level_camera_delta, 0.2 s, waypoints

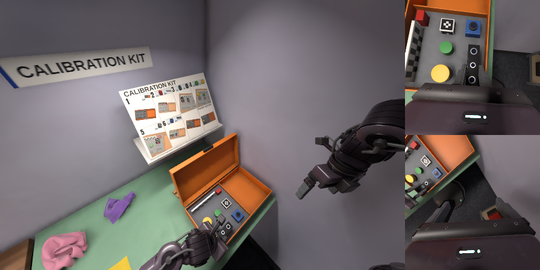R 369 418 222, 0 100 0, 99 0 15, 110. L 75 671 173, 44 82 36, 64 0 -77, 27. Base. Head -9 39. Camera 741, 0 63 78, 100 0 0

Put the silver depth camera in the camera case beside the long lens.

R500500500500500500500 L501506500500500500473 B500500500
